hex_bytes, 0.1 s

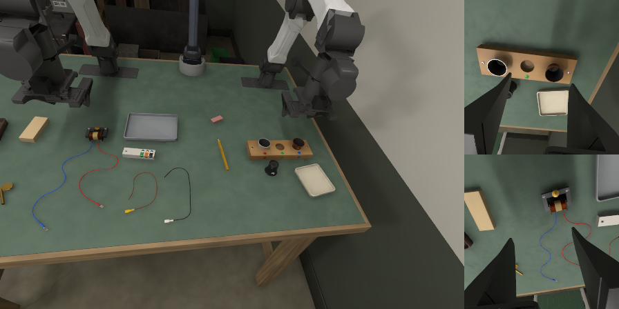R -335 440 504, -1 100 -3, 100 1 9, 75. L 257 439 563, 0 100 -4, 100 0 8, 75. Camera 1427, 12 75 65, 99 -15 0

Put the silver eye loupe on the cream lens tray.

8008008008008008000008008008008008008000EC
